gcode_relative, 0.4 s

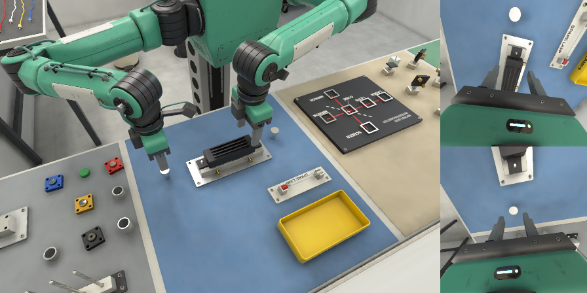R 434 -482 95, 1 1 -100, 99 -16 0, 41. L 493 -255 104, 0 1 -100, 99 -13 0, 63. Base. Camera 823 -555 606, -52 33 -79, 55 83 -1

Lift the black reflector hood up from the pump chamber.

T2 G91 G1 X0.1 Y-1.0 Z-0.6 A0.2 B0.2 C-1.1 S62.8
